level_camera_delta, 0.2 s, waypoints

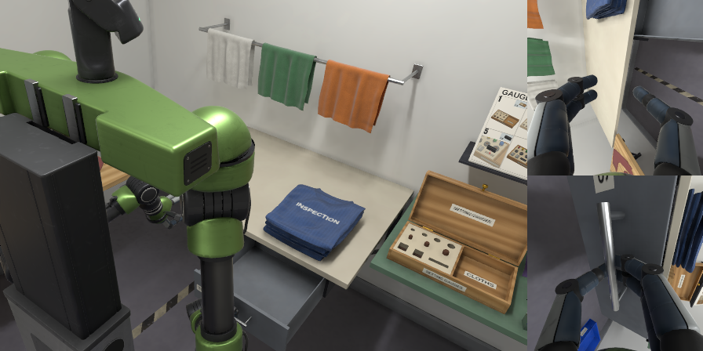R -12 1138 902, 48 49 73, 28 -87 41, 0, tips 0 -9 143, 12 -3 143, -12 -2 142. L -208 853 1094, 48 50 72, -28 87 -41, 50, tips 0 34 145, 12 -33 147, -12 -33 146. Base. Camera 1854, 4 53 84, 100 -8 0

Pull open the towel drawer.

R496498488499500500500t500520489i500490494m500492494 L499501500500500500501t500499500i500501500m500501500 B499500500
